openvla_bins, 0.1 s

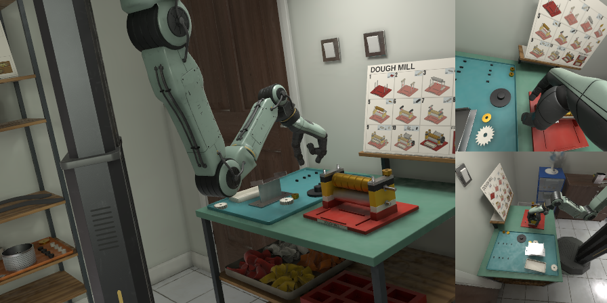R 268 25 1601, 7 92 39, 98 -13 13, 20, tips 19 28 149, 20 84 150, 8 52 90, -13 49 79. Base. Camera 1300, -16 -97 -20

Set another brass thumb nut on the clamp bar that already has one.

119 130 143 133 137 127 47 128 128 128 128 128 128 128 128 128 128 128 128 128 128 128
